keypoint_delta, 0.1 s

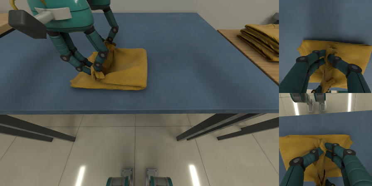R -126 160 198, 0 100 0, -100 0 1, 1, tips 0 -13 145, 12 5 146, -12 4 147. L -119 160 327, 0 100 -1, 100 0 1, 0, tips 0 13 145, 12 -4 147, -12 -4 147. Base. Head 0 55. Camera 228, 0 82 57, 100 0 0

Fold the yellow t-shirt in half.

R495513500496500501505500501t500529483i500477487m500474485 L495514501495499500504499500t500470483i500524486m500524487
